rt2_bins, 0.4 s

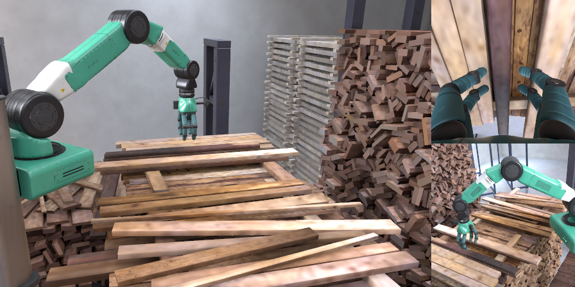R 644 -82 127, 0 0 -100, -70 -71 0, 55, tips 18 -36 146, 18 35 146, -18 35 146, -18 -36 146. Camera -522 -881 542, 83 47 -31, 50 -86 2

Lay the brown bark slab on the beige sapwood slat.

0 128 128 122 128 128 128 143 128 128 128 128 128 128 128 128 128 128 128 128
